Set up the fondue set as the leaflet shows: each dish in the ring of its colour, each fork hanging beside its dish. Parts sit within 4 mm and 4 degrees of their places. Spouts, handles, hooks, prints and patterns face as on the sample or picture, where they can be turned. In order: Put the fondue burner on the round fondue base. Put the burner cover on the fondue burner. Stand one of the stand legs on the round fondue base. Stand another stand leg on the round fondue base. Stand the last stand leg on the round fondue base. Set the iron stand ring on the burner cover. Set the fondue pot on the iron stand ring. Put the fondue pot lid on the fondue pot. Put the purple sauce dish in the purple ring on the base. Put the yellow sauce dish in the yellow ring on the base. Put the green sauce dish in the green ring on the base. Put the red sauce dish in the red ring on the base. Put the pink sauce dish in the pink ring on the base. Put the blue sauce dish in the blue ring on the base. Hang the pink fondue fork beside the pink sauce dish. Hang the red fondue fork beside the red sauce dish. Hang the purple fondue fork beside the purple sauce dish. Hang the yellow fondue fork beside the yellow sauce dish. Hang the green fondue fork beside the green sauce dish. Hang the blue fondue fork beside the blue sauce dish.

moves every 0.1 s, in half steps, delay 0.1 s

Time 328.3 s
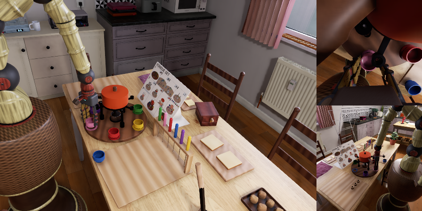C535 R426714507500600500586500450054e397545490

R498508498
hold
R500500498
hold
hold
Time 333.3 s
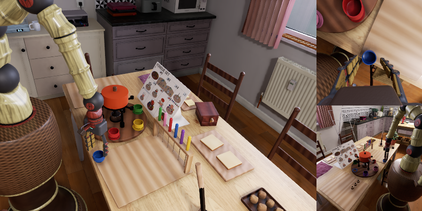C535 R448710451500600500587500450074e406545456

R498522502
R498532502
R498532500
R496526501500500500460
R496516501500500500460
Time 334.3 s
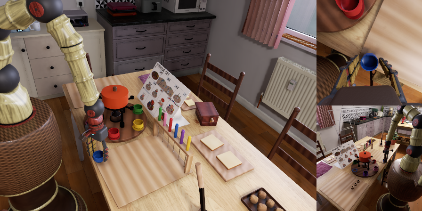C535 R448719451500600500587500450068e413552456

R498498500500500500460
R498498500500500500490
R498498500500500500490
R498498498502500500490
hold
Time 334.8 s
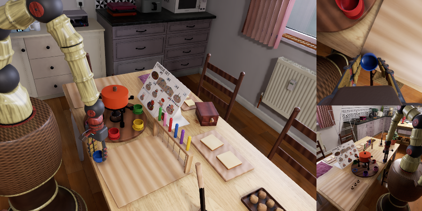C535 R448719451500600500587500450054e413552456

R498498500500500500500
R496498501
hold
hold
R498490500
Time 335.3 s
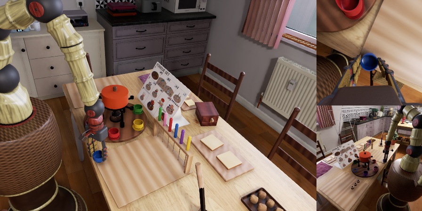C535 R448719451500600500587500450054e413552456

R498478500
R498452500
R498426502
R497404507
R498392513
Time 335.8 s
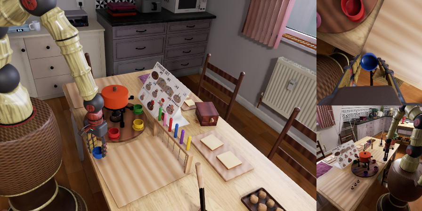C535 R448711452500600500587500450054e406545457

R498388521
R499390529
R501394538
R501398549500502502500
R500406563
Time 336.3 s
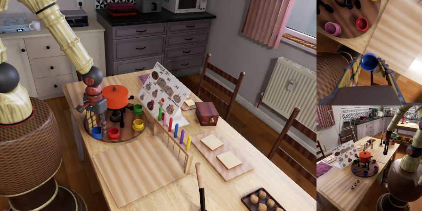C535 R448682458501600500587499450054e384530462

R500418575
R500434589502502502500
R502448599
R501466606502502502500
R502476609502502500500
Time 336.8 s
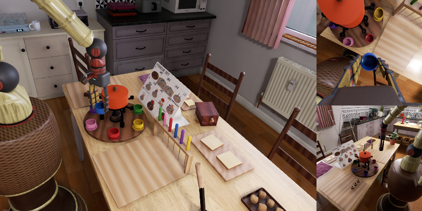C535 R448664476500600499586499448054e371525467

R501484612502502500500
R501484614
R501486612504502501500
R503486611
R503486611502502500500
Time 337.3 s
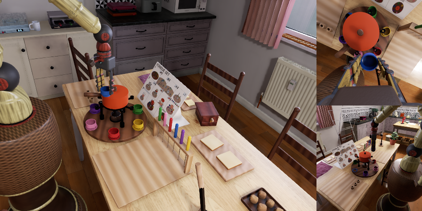C535 R450659508500600499585499447054e374525474

R503486613502502500500
R501486614502504500500
R501486612
R503492611
R503500611502502502500
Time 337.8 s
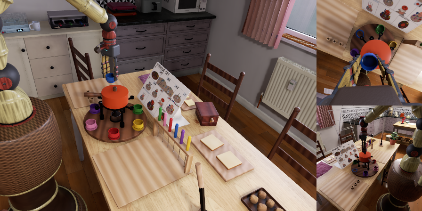C535 R451655538500600499583499444054e381528486

R504518609
R503536601502502500500
R501564583
R501584561504502499500
R502602532
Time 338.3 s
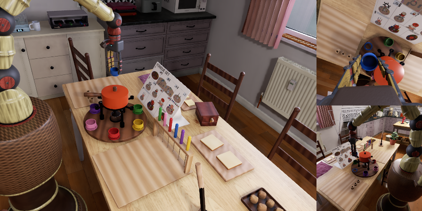C535 R452663565500600499582499443054e390536503

R502608510
R499612494
R500610488
R499608486
R500600488
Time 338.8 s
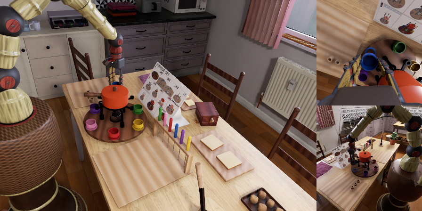C535 R452691569500600500582500443054e399549514

R500580490
R501556494
R499530496
R497514496
hold
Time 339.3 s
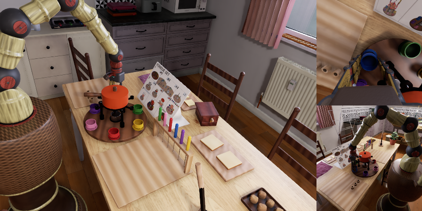C535 R453710567500600500582500443054e406559519

hold
hold
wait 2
R501498496
hold
hold
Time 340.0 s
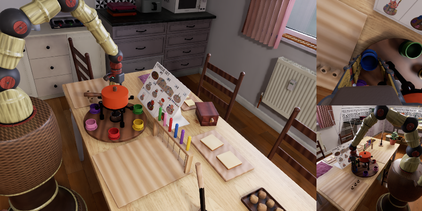C535 R453711567500600500582500443054e406559520

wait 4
R502502498
R502510500
R502516500
R502516500
R500512498
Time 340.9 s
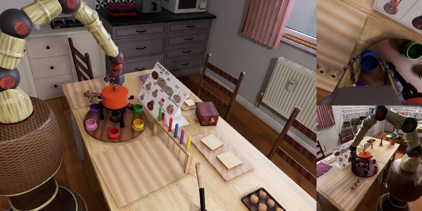C535 R453714567500600500582500443054e407561521

R500506498
R500502498
hold
hold
R500498498500500500513
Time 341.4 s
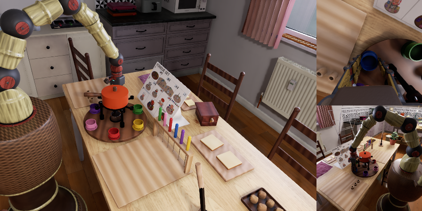C535 R453716567500600500582500443054e408563521

hold
hold
hold
hold
hold
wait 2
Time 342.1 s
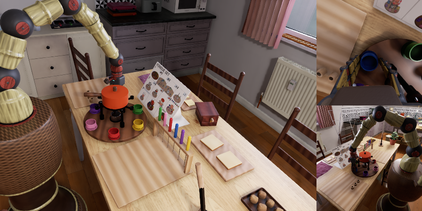C535 R453716567500600500582500443067e408563521

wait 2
R500490498
R500480500
R500458500
R500436500
R504412497
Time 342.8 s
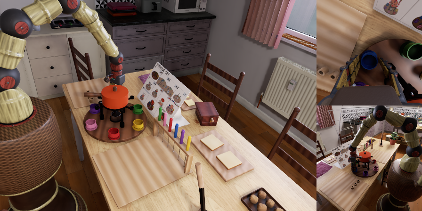C535 R453712567500600500582500443067e407560520

R507398493500502500500
R516390489
R521392480498504500500
R531400468498506500500
R539408458500506502467
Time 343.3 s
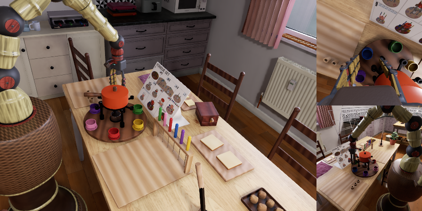C535 R455689566501600501581500442067e399546510

R551420446500506502500
R559434434498508500500
R565452425498510500500
R566470418498510500500
R568482416500510500500
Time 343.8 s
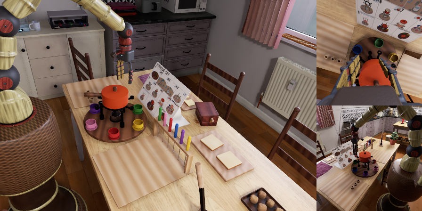C535 R468668552500600501577500437066e399539499

R570488416500510498500
R570492416498510498500
R568494416498510498500
R568492416498510498500
R568490416500510498500
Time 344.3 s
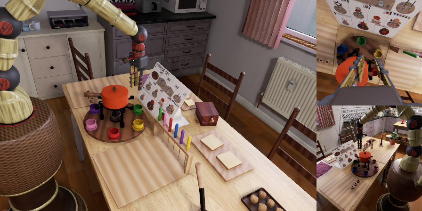C535 R486665530499600501571501430034e407540490

R568492416500510498500
R568492416498510498500
R566492416498508498500
R566492418500510498500
R566492418500510498500
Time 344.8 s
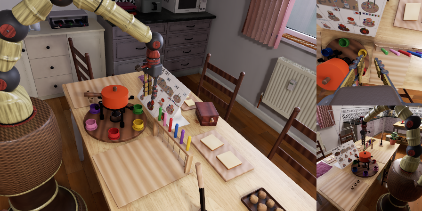C535 R505664508500600500564500424034e417544481

R565494421498510498500
R553498433498508500500
R539502450500506498500
R521512472
R506518489
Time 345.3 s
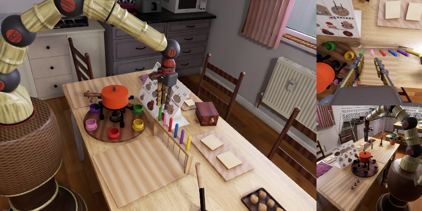C535 R523664487499600501558501418034e428551474

R500516498
R498510500
hold
R496498499
R496494499500500500500
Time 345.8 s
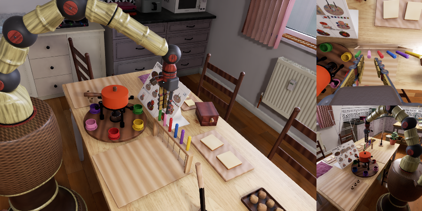C535 R524668485500600500557500418034e429553473

hold
R498496500
hold
hold
hold
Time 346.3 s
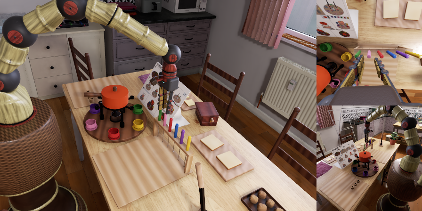C535 R524668485500600500557500418034e429553473

R494494501
hold
hold
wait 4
R498502500
R498514500
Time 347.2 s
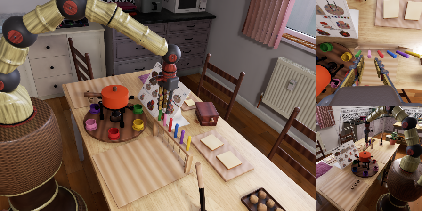C535 R524668485500600500557500418034e429553474

R502538502
R505556503
R505560505
R503548504500500500466
R498528502
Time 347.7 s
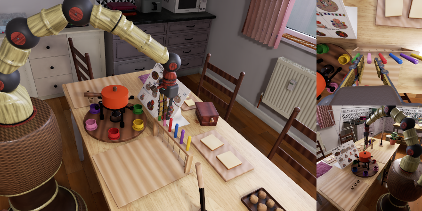C535 R525677486500600500557500418034e434559474

R496510501
R496500499
R496498499
hold
hold
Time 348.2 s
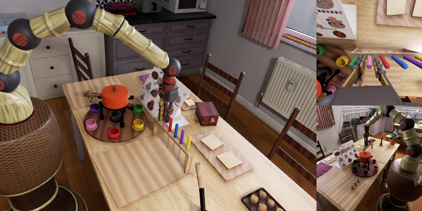C535 R526683486500600500557500418020e435561475

hold
hold
hold
hold
hold
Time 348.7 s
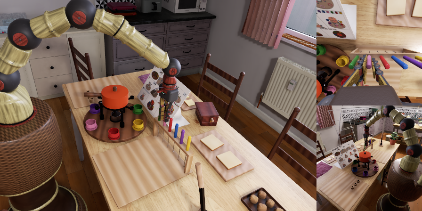C535 R526683486500600500557500418013e435561475

hold
R498490500
R498482500
R498464498
R496446499
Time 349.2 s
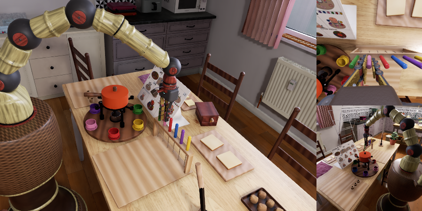C535 R526683486500600500557500418013e435560475

R496430499
R496426501
R498438500
R498456500
R498478498
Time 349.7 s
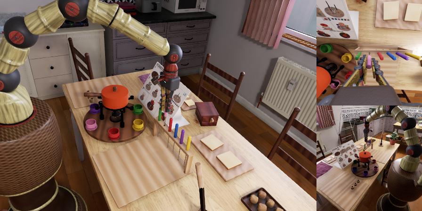C535 R526666486500600500557500418013e430554474

R498486500
hold
hold
R496494499
hold
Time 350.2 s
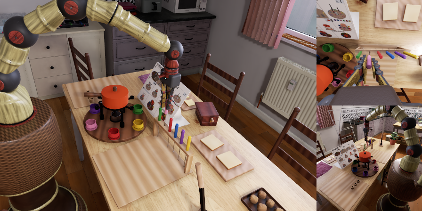C535 R526664486500600500557500418013e430553474

hold
hold
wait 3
R498490500
R498480500
R498466500
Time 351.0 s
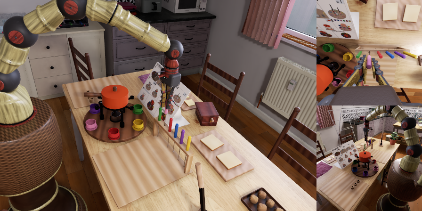C535 R526663486500600500557500418013e429553474

R496452499
R492444500
R482440503500498500500
R456444512500492500500
R431448521500488500500
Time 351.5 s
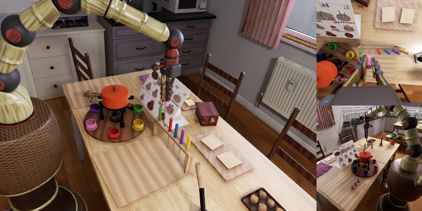C535 R524651487500600500558500419013e425548474

R409454525500484500500
R399460527500482500500
R397466527500480502500
R398470529500480502500
R398472529498482502500
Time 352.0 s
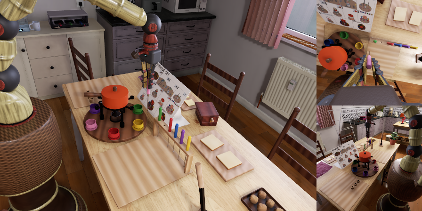C535 R500640494501600500571499429013e405534474

R396472530498482502500
R395472528501480504500
R395472528501480504500
R396470530500480502500
R396472530500480502500
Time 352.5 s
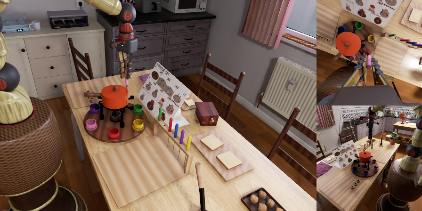C535 R473634502501600500582499442013e382525473

R396474530500480502500
R396478530500480502500
R394486530500480502500
R397494527500482502500
R413512522500484502500
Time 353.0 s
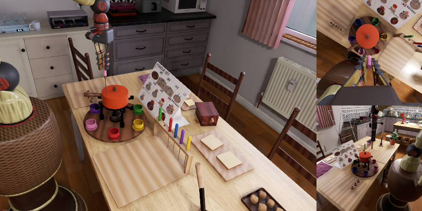C535 R445629510501600499591498458013e359521468

R434530518501488504500
R463556511501492504500
R488570502
R498564498
R499546496
